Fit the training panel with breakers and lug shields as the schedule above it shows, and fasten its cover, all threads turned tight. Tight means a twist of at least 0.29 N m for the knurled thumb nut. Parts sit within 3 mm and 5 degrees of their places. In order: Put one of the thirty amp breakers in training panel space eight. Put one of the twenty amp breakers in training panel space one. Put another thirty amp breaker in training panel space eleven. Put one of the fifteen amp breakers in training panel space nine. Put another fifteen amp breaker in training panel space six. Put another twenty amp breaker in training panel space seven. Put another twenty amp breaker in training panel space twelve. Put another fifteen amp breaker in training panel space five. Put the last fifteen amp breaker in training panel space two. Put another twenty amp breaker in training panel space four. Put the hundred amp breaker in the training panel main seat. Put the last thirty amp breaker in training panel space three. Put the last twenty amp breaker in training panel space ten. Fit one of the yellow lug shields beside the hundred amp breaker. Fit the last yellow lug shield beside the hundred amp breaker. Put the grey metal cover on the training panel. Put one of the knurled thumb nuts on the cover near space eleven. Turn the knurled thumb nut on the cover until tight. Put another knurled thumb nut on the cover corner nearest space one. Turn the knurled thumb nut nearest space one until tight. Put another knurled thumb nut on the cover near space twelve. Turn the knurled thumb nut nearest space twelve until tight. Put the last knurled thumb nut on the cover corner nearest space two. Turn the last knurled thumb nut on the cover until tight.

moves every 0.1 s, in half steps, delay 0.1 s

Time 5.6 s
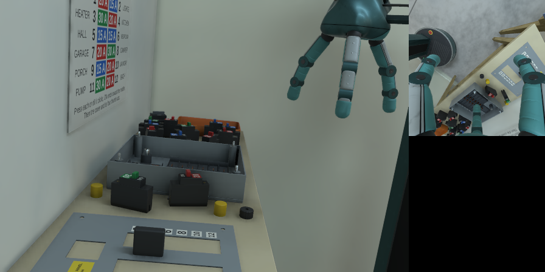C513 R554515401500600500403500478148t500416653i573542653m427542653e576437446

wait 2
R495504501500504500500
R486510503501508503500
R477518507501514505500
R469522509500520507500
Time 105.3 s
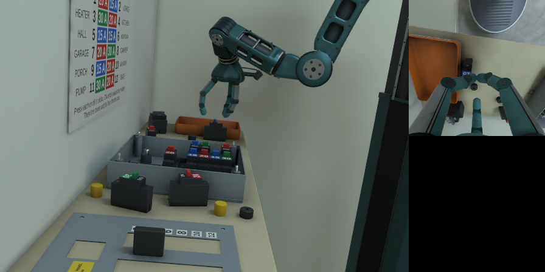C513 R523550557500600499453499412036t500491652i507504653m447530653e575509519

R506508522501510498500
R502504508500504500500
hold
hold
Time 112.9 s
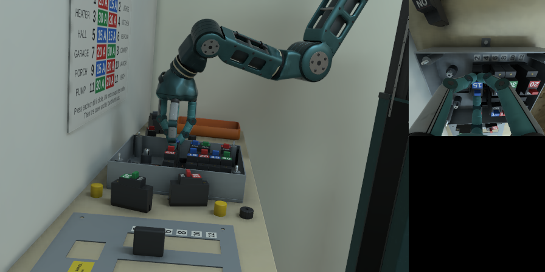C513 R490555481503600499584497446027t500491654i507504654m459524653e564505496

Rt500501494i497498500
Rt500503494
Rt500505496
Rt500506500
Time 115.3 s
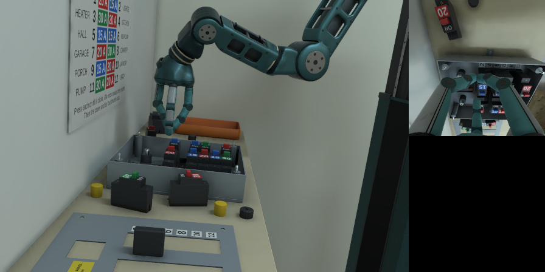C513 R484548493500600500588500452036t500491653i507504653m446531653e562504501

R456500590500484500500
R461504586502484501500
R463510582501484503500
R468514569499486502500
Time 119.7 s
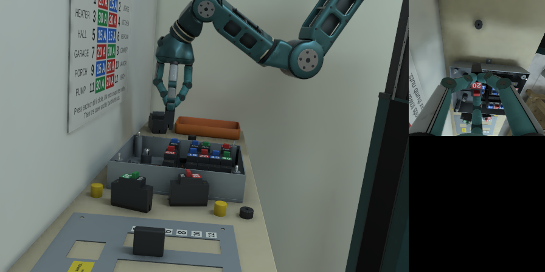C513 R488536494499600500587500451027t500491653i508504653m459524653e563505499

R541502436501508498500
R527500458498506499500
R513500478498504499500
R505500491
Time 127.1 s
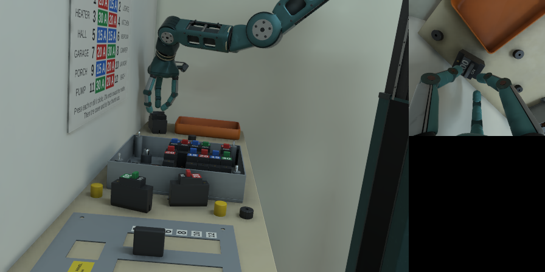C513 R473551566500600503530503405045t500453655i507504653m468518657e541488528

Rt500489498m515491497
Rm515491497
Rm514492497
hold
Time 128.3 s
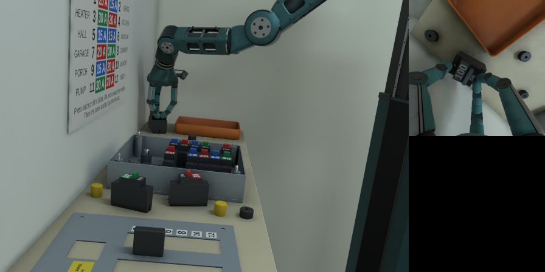C513 R473558567499600504529504404036t500439652i507504653m492505653e540486529

hold
hold
Rt500521500
hold
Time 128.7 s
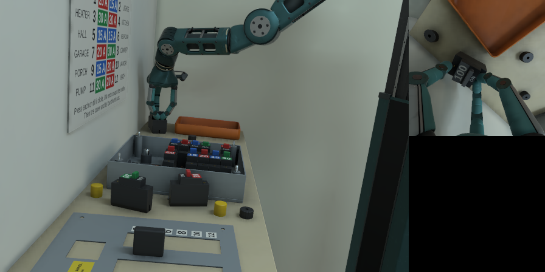C513 R473558567499600504529504404033t500443653i507504653m492505653e540486529

Rt500516500
Rt500514499
Rt500518498m502499499
Ri499499499m503498499
Ri498499498
Rm505497498
Ri497498497m506497497
R500502500
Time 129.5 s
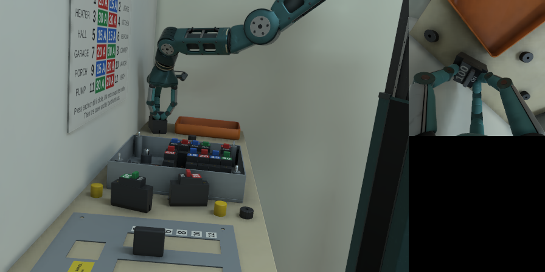C513 R473558567499600504529504404028t500453654i508505652m492505653e540486529

hold
hold
R500476500
R500446500498498499500
R498414499499488502500
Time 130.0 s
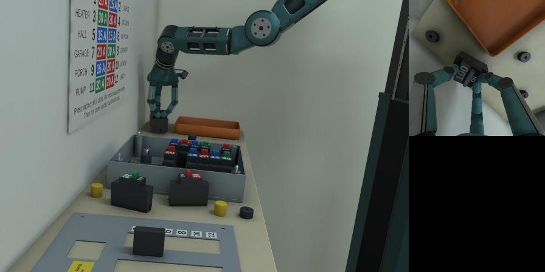C513 R473553567499600503530503405028t500453654i508505652m492505653e541488528

R501402491500478500500
R504424458500470500500
R505458421498466499500
R507484397501464498500
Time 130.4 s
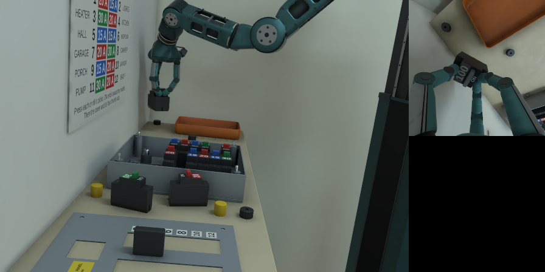C513 R474538558499600502549503413028t500453654i508505652m492505653e546493524

R506494392500466500500
R508502388498466499500
R508500388500464500500
R508500388500464500500
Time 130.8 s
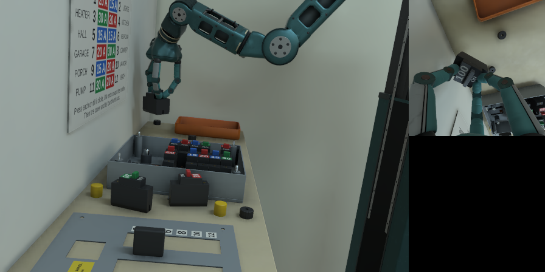C513 R475538534498600503570503429028t500453654i508505652m492505653e552499514

R508500388498466499500
R508500388498466499500
R507500390500466500500
R507502390499466502500
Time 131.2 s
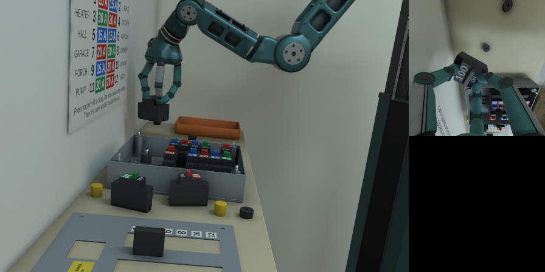C513 R477538510498600502586503449028t500453654i508505652m492505653e556501506

R508500388497466501500
R508498388498466499500
R507498390500466500500
R509500391499466502500
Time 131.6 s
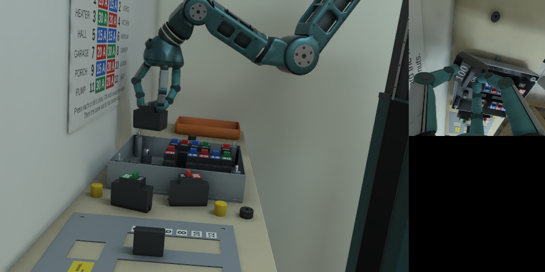C513 R479538486498600501596503473028t500453654i508505652m492505653e557501498

R509500396499466502500
R507500418500474500500
R504500442500482500500
R501498470497490501500
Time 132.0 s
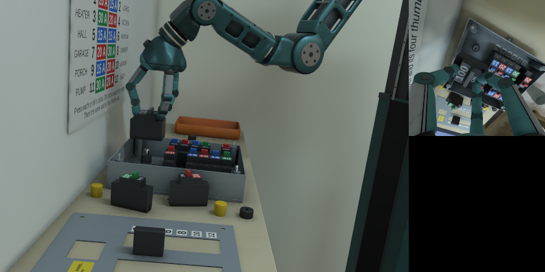C513 R480539468497600501600503493028t500453654i508505652m492505653e557500491

R500498488
hold
hold
hold
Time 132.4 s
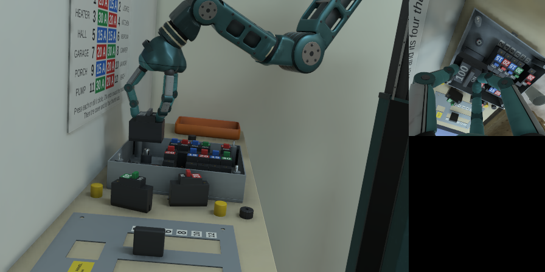C513 R480539466497600500600503494028t500453654i508505652m492505653e557500491

R502514501498500503500
R502530501495500504500
R501544503495502504500
R499550502
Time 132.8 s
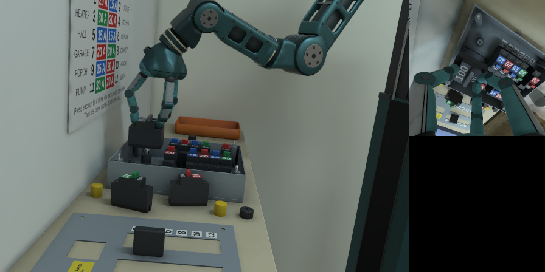C513 R480545466495600498600505494028t500453654i508505652m492505653e560501492

R502548501500500500500
R500538500
R500528500
R500524500
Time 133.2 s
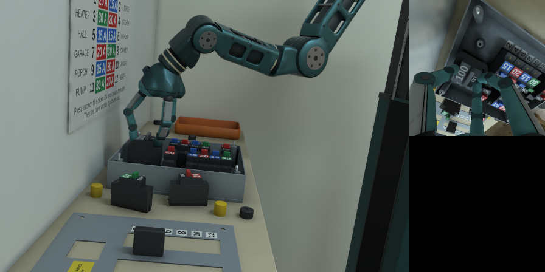C513 R480554466495600498600505494028t500453654i508505652m492505653e561502493

R502522501
R502522501
R500528500i498499501m501500500
R500534500i497498502
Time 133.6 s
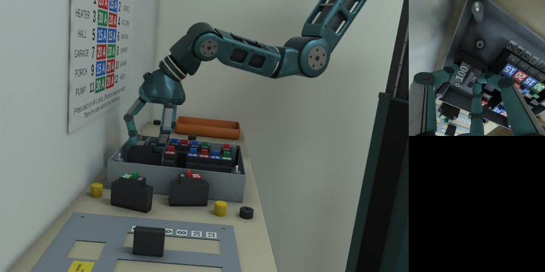C513 R480556466494600497600506494027t500453654i508505652m492505652e561502493

R499536502i495497501
R499532502
R498520499i497498500
R498506499
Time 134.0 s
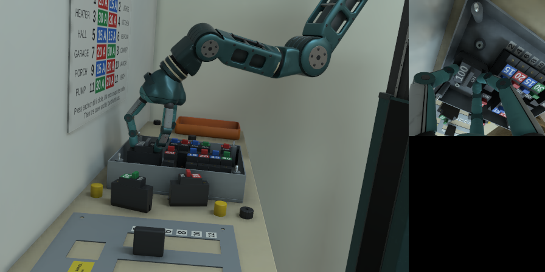C513 R480556466494600497600506494027t500452654i507504653m492505653e560502493

R498500499
R498496499
R500494500
hold
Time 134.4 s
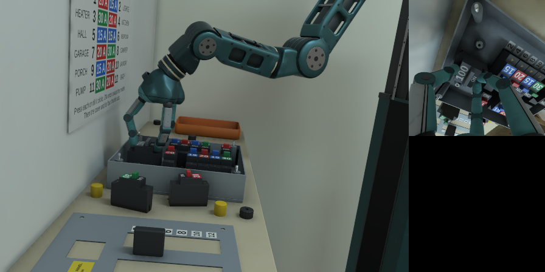C513 R480555466496600498600504494028t500453654i508504654m491505654e561502493

Ri495498498
hold
Rt500491500i499500498
Rt500469497i499499497m504498498
Rt500468495i500500497m505497496
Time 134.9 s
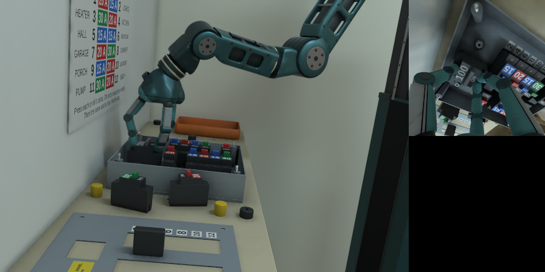C513 R480555466495600498600504494035t500442654i508505653m492505653e561502493

Rt500478496i499499497m506497496
Rt500503500i498499497m506496495
Rt500512503i497498499
R497502501t500512503i498499501m505497498
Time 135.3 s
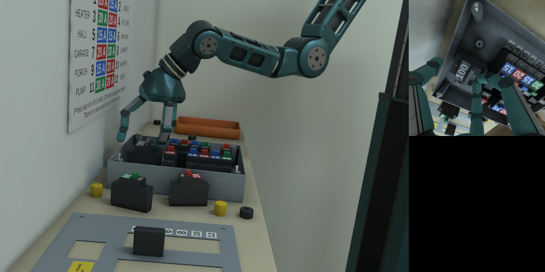C513 R480555466495600498600505494042t500429652i508505651m493504651e561502493

Ri499499502
R497500501t500503500m504498500
Rm503498500
hold
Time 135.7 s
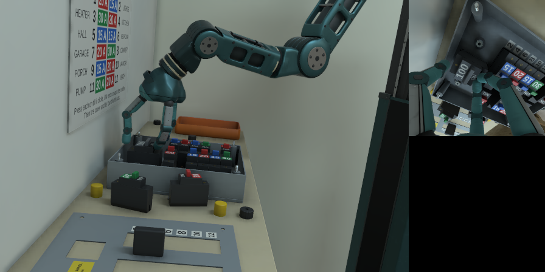C513 R480554466495600498600505494038t500435653i508505653m494504653e561502493

Rm502499499
Ri497498499m501499499
R497500501i496498498m501500498
R499486502502500497500i496498497m500500498
R502472501503500495500
R503468499504500493500t500501500i498499499m500500499
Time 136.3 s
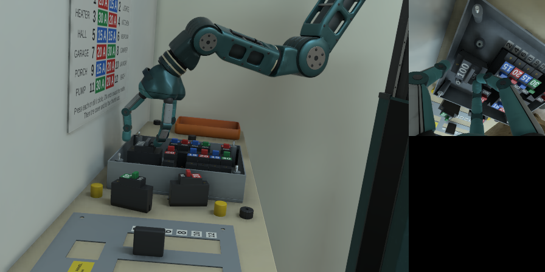C513 R480551466497600499600503494037t500435653i506504652m492504652e560502492

R503472499502500492500t500502500i500500501m501500500
R502482501t500502500i501500501m501500501
R502494501
Rt500501500
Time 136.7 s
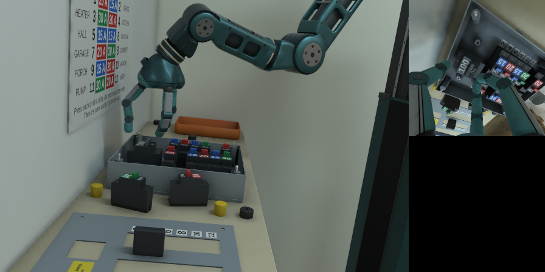C513 R481547466500600500600500494037t500437653i507504653m492505653e558500491

hold
B499500501
B496500508
B490500521
B482499537
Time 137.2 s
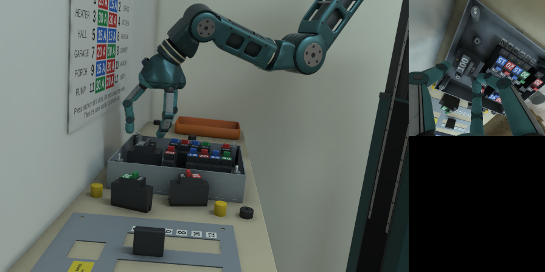C513 R483548463500600500600500496037t500438653i507504653m492505653e560500490

R507498497 B475499552
B470498564
B466497572
R503498499 B464497576
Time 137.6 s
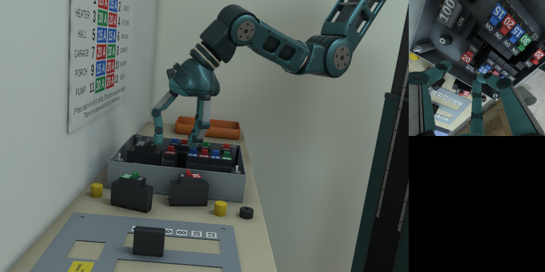C513 R506547443500600500599500513037t500438653i507504653m492505653e577500483

B463497576
B464497573
B466497568
B471498559
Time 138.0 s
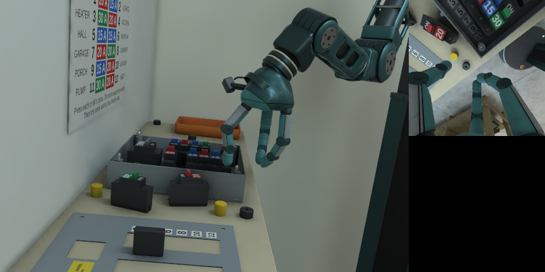C513 R539547424500600500594500534037t500438653i507504653m492505653e599500478

B477498547
R495502501500500500500 B484498533
B491499517
R492502502 B500499503
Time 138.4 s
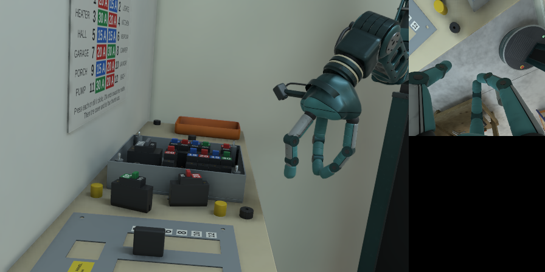C513 R557547417500600500590500544037t500438653i507504653m492505653e611500477

B512499498
B526499499
B538499501
B548499503
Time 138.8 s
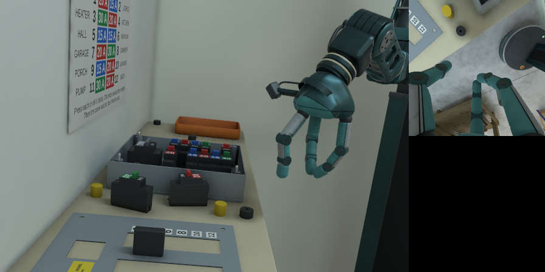C513 R548547413499600500590501543037t500438653i507504653m492505653e602500472

R494506494 B556499504
B561500504
B563500504
B563500503
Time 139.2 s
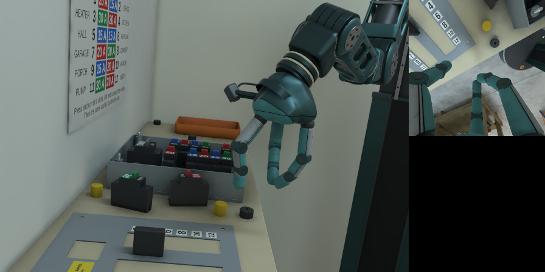C513 R527547396500600500590500544037t500438653i507504653m492505653e582500457

B559500502
B552500502
B543500502
B532500502
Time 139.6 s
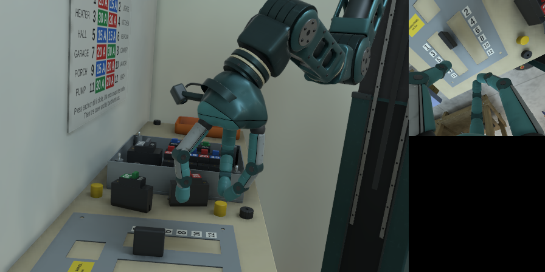C513 R508548382500600500590500544037t500438653i507504653m492505653e564500443

B519500501
hold
hold
hold
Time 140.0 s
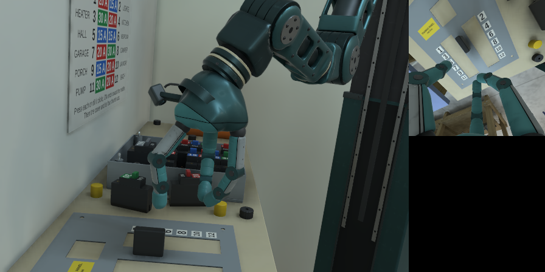C513 R506548379500600500589500545037t500438653i507504653m492505653e560500439

hold
hold
hold
hold
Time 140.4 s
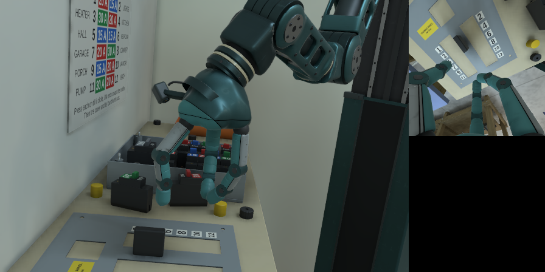C513 R505548379500600500590500544037t500438653i507504653m492505653e560500440

hold
hold
hold
R490502513500508500500
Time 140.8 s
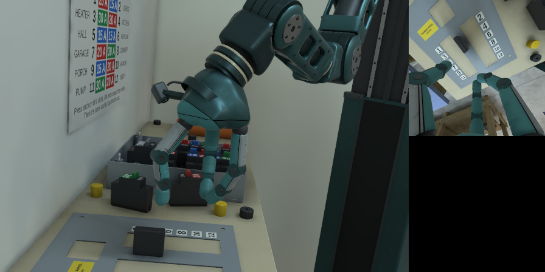C513 R506547380500600500590500544037t500438653i507504653m492505653e560500440

R481504528500516500500
R472504544500526500500
R466504554500532500500
R462506559502534501500
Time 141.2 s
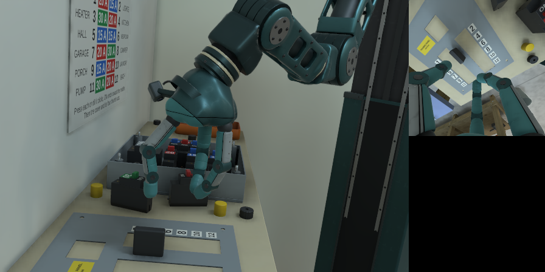C513 R500548388500600500596500528037t500438653i507504653m492505653e559501443

R462506559502534501500
R462506559501534503500
R462506559501536503500
R462506559502534501500
